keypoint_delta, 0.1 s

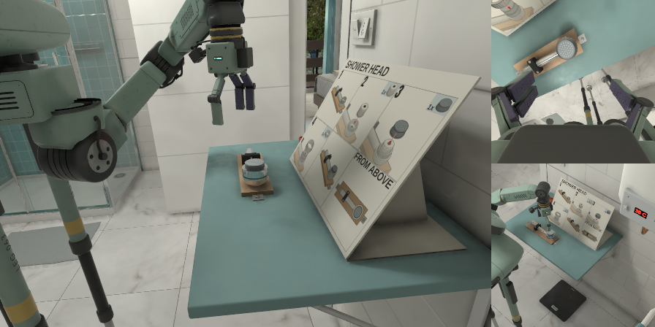R -36 152 635, 0 100 0, -40 0 -92, 120. Camera 327, -2 38 92, 100 6 0

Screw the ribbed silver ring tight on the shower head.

done
